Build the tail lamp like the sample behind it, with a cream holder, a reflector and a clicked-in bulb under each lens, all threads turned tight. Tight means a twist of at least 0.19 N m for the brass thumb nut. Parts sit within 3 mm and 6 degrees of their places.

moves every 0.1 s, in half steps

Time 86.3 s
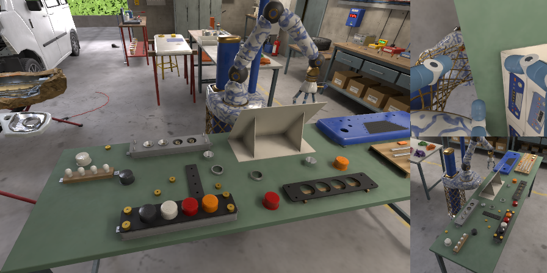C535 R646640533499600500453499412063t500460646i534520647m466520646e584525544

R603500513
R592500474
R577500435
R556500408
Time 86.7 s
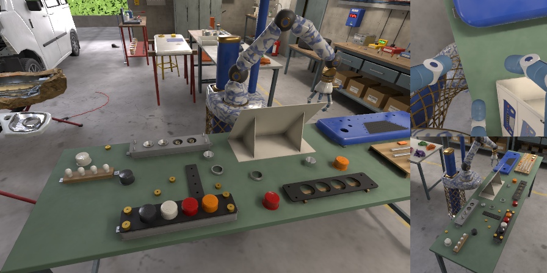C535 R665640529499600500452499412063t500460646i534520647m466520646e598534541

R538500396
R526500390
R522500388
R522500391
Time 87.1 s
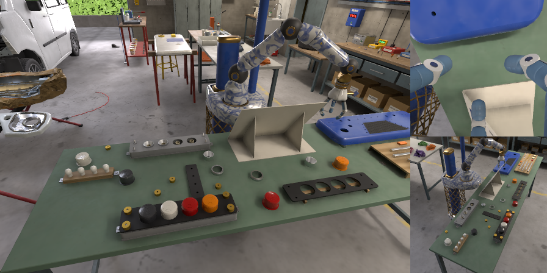C535 R672640507499600501453500412063t500460646i534520647m466520646e603542530

R522498391
R522498391
R519500391
R506502393
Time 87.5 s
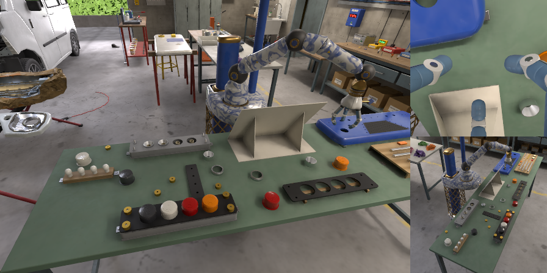C535 R677640484499600501452501412063t500460646i534520647m466520646e608553519

R491500394
R464500401
R440500413497498500500
R417498433
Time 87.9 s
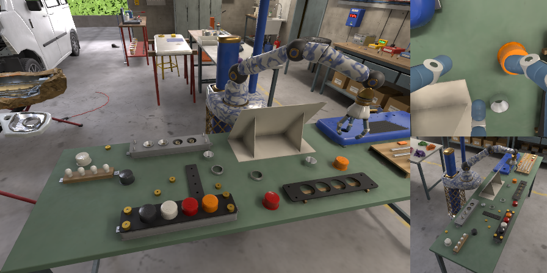C535 R670640463500600500453500412063t500460646i534520647m466520646e606559510

R404498451
R396498465
R391500472
R391506475
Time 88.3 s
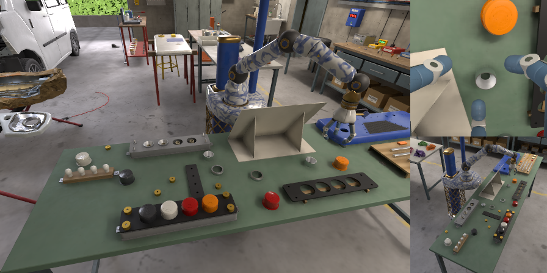C535 R648640454500600500453500412063t500460646i534520647m466520646e594548508

R398518477
R421546482
R449568488
R475566494
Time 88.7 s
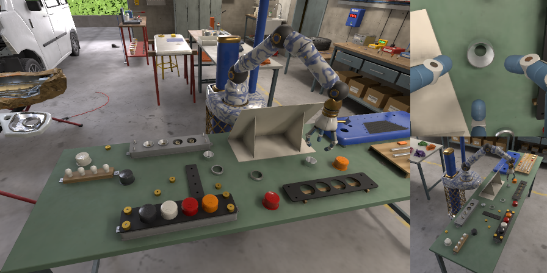C535 R631649451500600500453500412063t500460646i534520647m466520646e587545505

R492548497
R499524501
hold
hold
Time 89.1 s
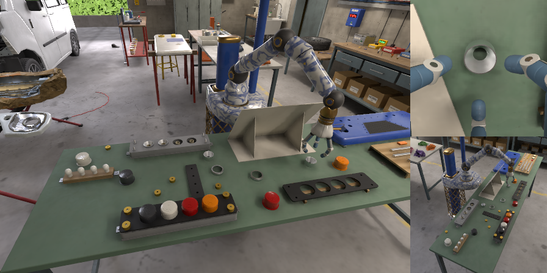C535 R630655450500600500453500412063t500460646i534520647m466520646e588547503

hold
R500512500
R499524499e497512486
R499536496e499518482
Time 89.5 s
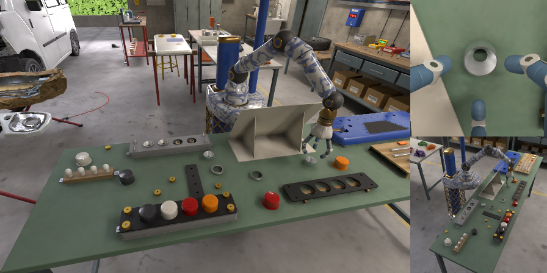C535 R630658450500600500453499412063t500460646i534520647m466520646e587549502

R497542494e506522483
R497542497
R499536499
R499530501
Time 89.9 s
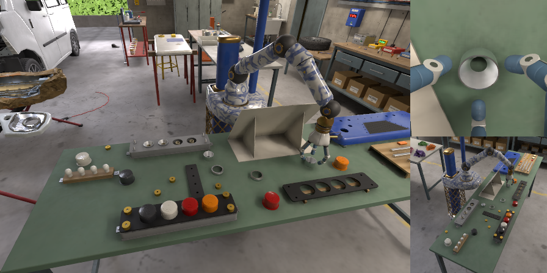C535 R630666450500600500453500412063t500460646i534520647m466520646e589553499

R500524500
R500514500
hold
hold
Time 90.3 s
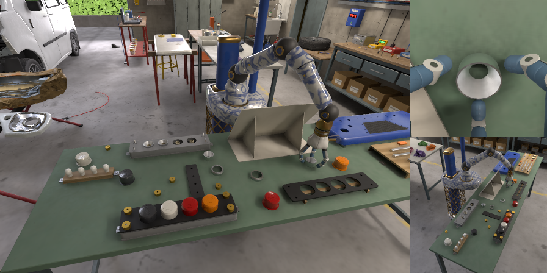C535 R630670450500600500453500412063t500460646i534520647m466520646e590555498

hold
Rt500505500i496498500m504498500
hold
Rt500505500i496498500
Rt500505500i496497500m504498500
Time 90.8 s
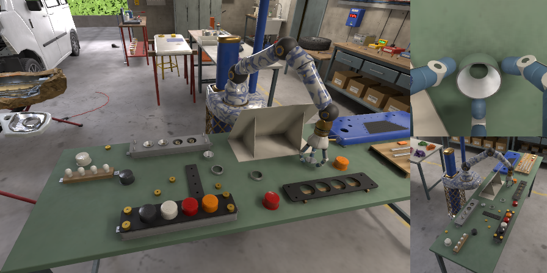C535 R630670450500600500453500412055t500465646i531518647m469518646e590555498

Rt500504500i496497500m504498500
Rt500504500i496498500
Rt500504500i496498500m504498500
Rt500499500i499500500m501499500
Rt500503499i495497498m505497499
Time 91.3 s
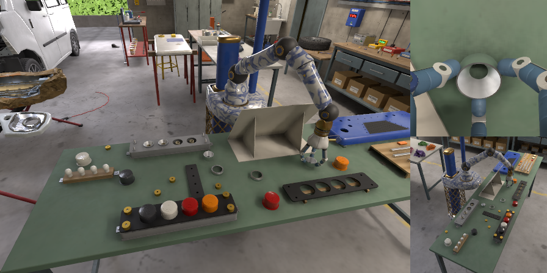C535 R630670450500600500453500412047t500469647i527516647m472516647e590555498

Rt500508498i489494496m510494497
Rt500512496i486492494m514492494
Rm513493495
hold
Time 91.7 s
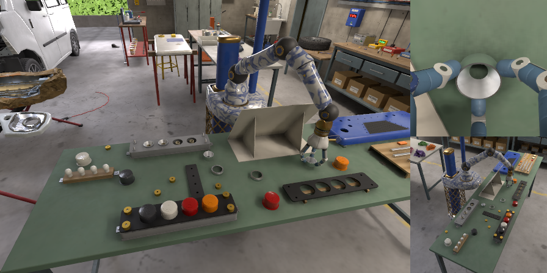C535 R630670450500600500453500412044t500470646i526515646m474515646e590555498

hold
R500484500
R499464499m513493495
R496436501
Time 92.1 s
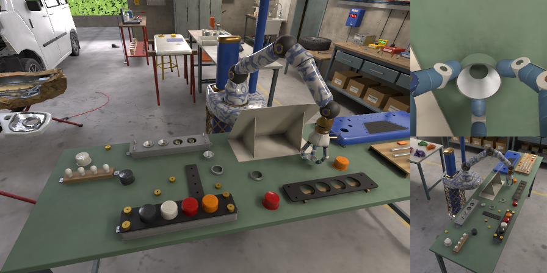C535 R630665449500600499453499412044t500471646i526515646m474515646e589553499

R492414500
R480402497
R469402494
R452408491
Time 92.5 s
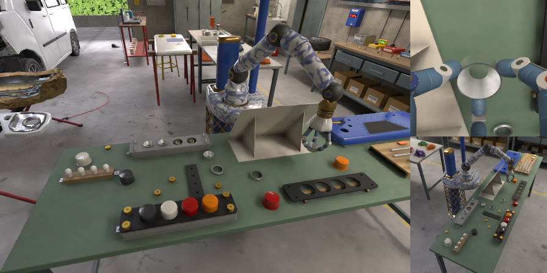C535 R625644449500600499453499412044t500471646i526515646m474515646e583543505

R436420487
R425438484503496500500
R422458484501488501500
R432474485501476501500
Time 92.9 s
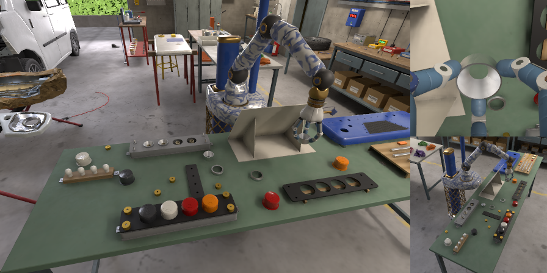C535 R609632445500600499459500409044t500471646i526515646m474515646e573535509

R442484487501468501500
R444492488501464501500
R436494487500464500500
R422496484500466500500
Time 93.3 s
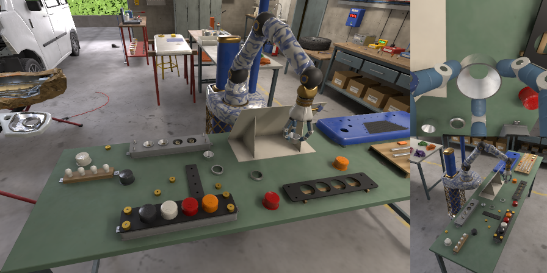C535 R596631443501600500484500401044t500471646i526515646m474515646e566533510

R408500481501468501500
R397500478500470503500
R394500478500470503500
R394500478501470501500
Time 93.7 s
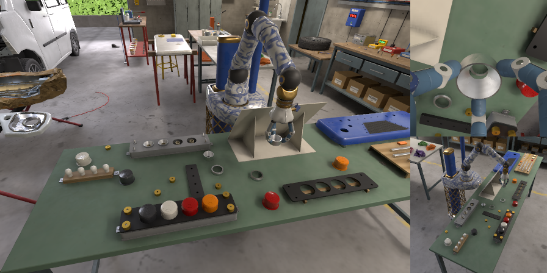C535 R575631438500600500506500400044t500471646i526515646m474515646e557532509

R394500478501470501500
R394500478500470500500
R395498479500468500500
R395500479500468500500
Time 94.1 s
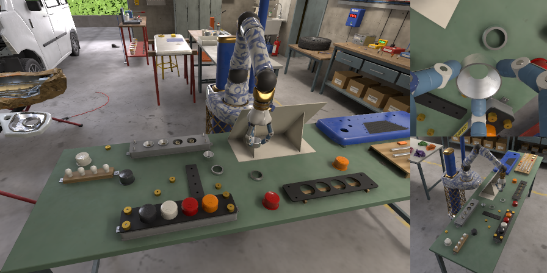C535 R553631434501600500529500404044t500471646i526515646m474515646e547533507

R398500479500468503500
R405500487500466503500
R412498494501466501500
R414500506500466500500
